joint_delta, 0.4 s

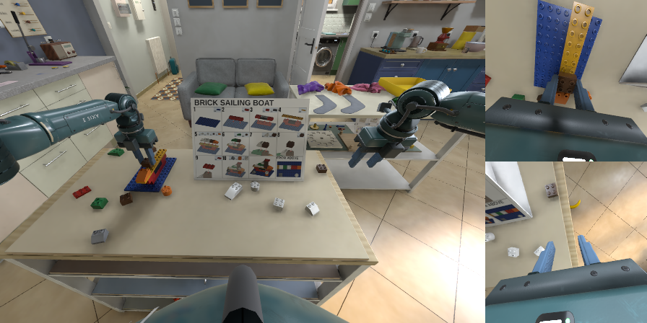R joints 109 64 -109 99 -88 76 -147, 502 -349 171, 22 2 -98, 2 -100 -1, 45. L joints 91 38 -101 53 -83 82 12, 600 345 97, 0 0 -100, -5 -100 0, 30. Torso joints 346. Base. Head 0 40. Camera 114 0 503, 76 0 -64, 0 -100 0

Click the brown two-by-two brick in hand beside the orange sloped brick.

L491521497538494484516471 B500500500 E500500
